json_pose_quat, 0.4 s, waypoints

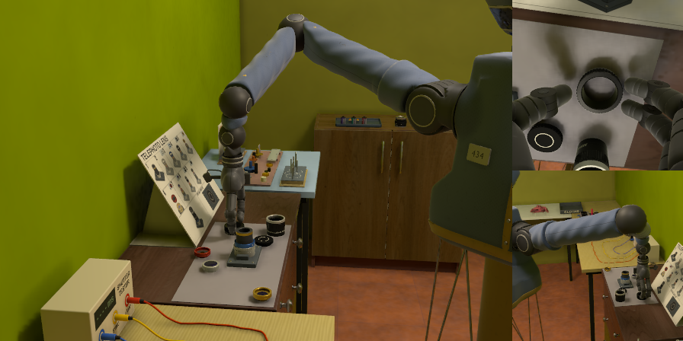R 478 -619 29, 0 0 -100, -66 -75 0, 62, tips 0 -43 169, 15 41 171, -15 41 171. Base. Camera 1377 703 670, -57 -77 -29, -80 60 -1
{"arm": {"position": [0.478, -0.619, 0.029], "rotation": [0.001, 0.937, -0.350, 0.001], "gripper": 0.062, "thumb": [0.000, -0.043, 0.169], "index": [0.015, 0.041, 0.171], "middle": [-0.015, 0.041, 0.171]}, "base": [0.000, 0.000, 0.000]}

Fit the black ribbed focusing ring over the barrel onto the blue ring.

{"arm": {"position": [0.478, -0.620, 0.016], "rotation": [0.001, 0.938, -0.348, 0.000], "gripper": 0.054, "thumb": [0.000, -0.039, 0.166], "index": [0.015, 0.037, 0.164], "middle": [-0.015, 0.037, 0.164]}}
